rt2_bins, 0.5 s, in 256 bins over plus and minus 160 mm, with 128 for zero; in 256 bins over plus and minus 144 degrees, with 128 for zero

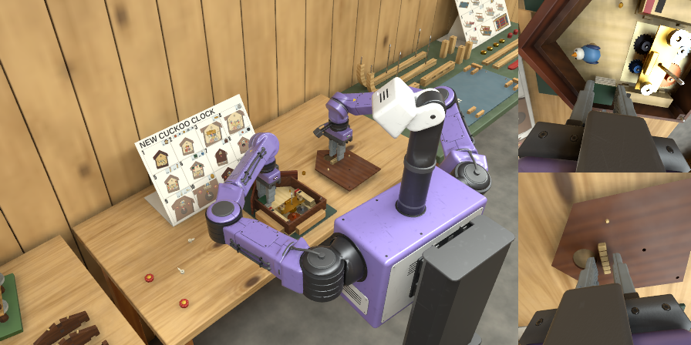R 594 -274 900, 0 0 -100, -99 -11 0, 25. L 556 65 913, 0 0 -100, -99 -11 0, 32. Base. Camera -460 726 2031, 65 -41 -64, -57 -82 -5

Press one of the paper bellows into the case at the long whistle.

0 128 128 121 128 128 128 186 129 128 118 128 128 128 177 128 128 128
